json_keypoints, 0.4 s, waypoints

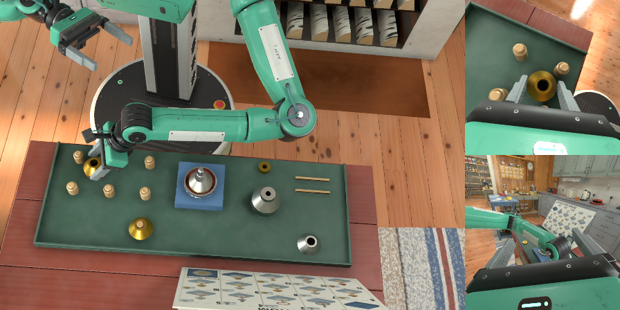R 408 38 317, 35 93 -7, 91 -32 25, 110. L 555 10 40, 23 -53 -81, -91 -40 0, 57. Base. Camera 1094 403 1233, -48 -5 -88, -22 97 7
{"right": {"points": [366.2, -74.2, 325.6, 349.0, 58.8, 300.7, 467.6, 16.8, 333.4]}, "left": {"points": [526.9, 74.4, 137.7, 519.8, -5.0, 40.1, 589.9, 25.9, 39.9]}, "base": [0.0, 0.0, 0.000]}

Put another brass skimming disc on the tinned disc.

{"right": {"points": [366.2, -74.3, 325.8, 349.0, 58.8, 300.7, 467.6, 16.7, 333.4]}, "left": {"points": [525.4, 81.0, 161.7, 524.0, 3.5, 64.1, 584.7, 31.6, 63.9]}, "base": [-0.2, 0.0, 0.000]}
